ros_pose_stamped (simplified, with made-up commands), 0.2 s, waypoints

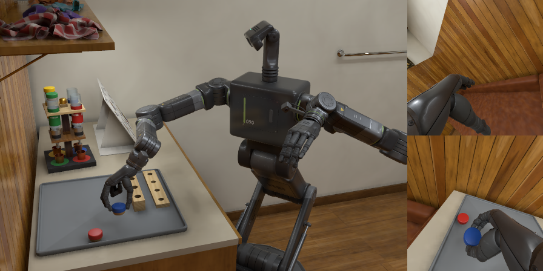R 680 -212 910, 25 22 -94, 67 -74 0, 38, tips 15 20 124, 24 72 125, 6 72 125, -10 42 57, -22 42 51. L 498 290 1135, 50 0 -87, -87 0 -50, 96, tips 15 12 123, 21 -106 124, 4 -106 125, -13 -107 122, -28 -104 102. Base. Camera 1565 672 1665, -78 -49 -38, -54 84 1
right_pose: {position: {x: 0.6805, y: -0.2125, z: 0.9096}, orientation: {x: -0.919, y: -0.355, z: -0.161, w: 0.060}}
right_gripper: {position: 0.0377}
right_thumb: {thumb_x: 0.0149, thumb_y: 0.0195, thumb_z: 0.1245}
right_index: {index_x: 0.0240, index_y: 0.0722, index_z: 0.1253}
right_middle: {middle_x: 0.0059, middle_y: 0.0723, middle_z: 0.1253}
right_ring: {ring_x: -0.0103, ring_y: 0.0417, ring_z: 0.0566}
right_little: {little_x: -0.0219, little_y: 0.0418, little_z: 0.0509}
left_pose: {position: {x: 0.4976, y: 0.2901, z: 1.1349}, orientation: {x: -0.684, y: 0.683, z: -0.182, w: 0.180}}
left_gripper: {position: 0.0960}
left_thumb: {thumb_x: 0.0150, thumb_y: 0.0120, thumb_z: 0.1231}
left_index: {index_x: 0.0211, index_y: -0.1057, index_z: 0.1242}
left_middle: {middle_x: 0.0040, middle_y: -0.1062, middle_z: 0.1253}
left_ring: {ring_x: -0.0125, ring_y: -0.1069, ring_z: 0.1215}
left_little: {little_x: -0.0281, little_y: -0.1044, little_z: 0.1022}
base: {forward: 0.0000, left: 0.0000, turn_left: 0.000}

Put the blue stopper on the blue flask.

right_pose: {position: {x: 0.6557, y: -0.2545, z: 0.9461}, orientation: {x: -0.922, y: -0.346, z: -0.161, w: 0.058}}
right_gripper: {position: 0.0230}
right_thumb: {thumb_x: 0.0162, thumb_y: 0.0416, thumb_z: 0.1195}
right_index: {index_x: 0.0226, index_y: 0.0599, index_z: 0.1225}
right_middle: {middle_x: 0.0054, middle_y: 0.0608, middle_z: 0.1214}
right_ring: {ring_x: -0.0102, ring_y: 0.0427, ring_z: 0.0556}
right_little: {little_x: -0.0215, little_y: 0.0418, little_z: 0.0505}
left_pose: {position: {x: 0.4971, y: 0.2890, z: 1.1354}, orientation: {x: -0.684, y: 0.683, z: -0.181, w: 0.181}}
